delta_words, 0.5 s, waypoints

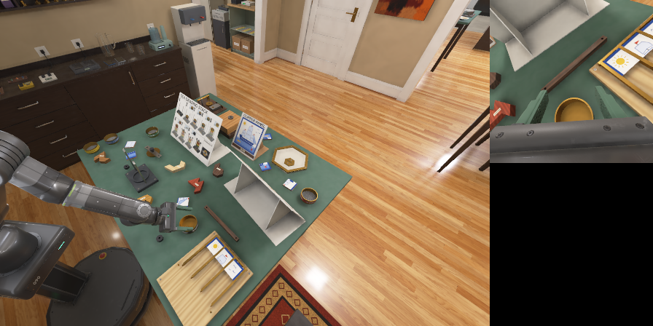R -247 803 417, 70 66 27, 15 23 -96, 74. Base. Camera 1728, -1 73 68, 100 1 0

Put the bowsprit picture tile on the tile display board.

R left 109 down 18 away 142 tipnear 14 cw 5 tipleft 10 B500500500
